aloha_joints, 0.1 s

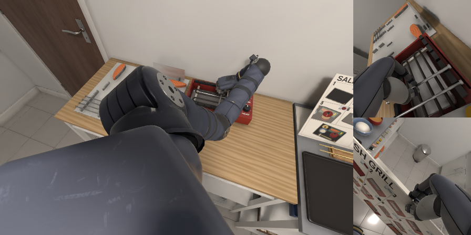R joints -5 124 7 125 93 -68 85, 418 -375 383, -16 14 -98, 73 -65 -21, 0, tips 15 39 124, 21 54 125, 4 50 126, -12 46 121, -27 50 109. L joints 36 9 32 68 -49 -113 99, 455 524 98, 0 0 -100, 82 -58 0, 0, tips 15 -37 124, 16 -54 126, 7 -45 65, -10 -42 58, -21 -41 52. Torso joints 847. Base. Head 73 56. Camera 73 67 696, 17 53 -83, 95 -30 0
[0.622, 0.153, 0.553, 1.189, -0.863, -1.971, 1.733, 0.00, 0.015, -0.037, 0.124, 0.016, -0.054, 0.126, 0.007, -0.045, 0.065, -0.010, -0.042, 0.058, -0.021, -0.041, 0.052, -0.079, 2.166, 0.119, 2.189, 1.624, -1.187, 1.485, 0.00, 0.015, 0.039, 0.124, 0.021, 0.054, 0.125, 0.004, 0.050, 0.126, -0.012, 0.046, 0.121, -0.027, 0.050, 0.109, 0.847, 0.000, 0.000, 0.000, 1.265, 0.978]

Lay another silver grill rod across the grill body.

[0.620, 0.151, 0.554, 1.189, -0.860, -1.965, 1.735, 0.00, 0.016, -0.045, 0.122, 0.017, -0.047, 0.123, 0.007, -0.045, 0.065, -0.010, -0.042, 0.058, -0.021, -0.041, 0.053, -0.076, 2.165, 0.119, 2.187, 1.627, -1.190, 1.481, 0.00, 0.015, 0.054, 0.118, 0.020, 0.045, 0.121, 0.004, 0.045, 0.124, -0.012, 0.043, 0.120, -0.027, 0.049, 0.109, 0.847, 0.000, 0.000, 0.000, 1.265, 0.978]
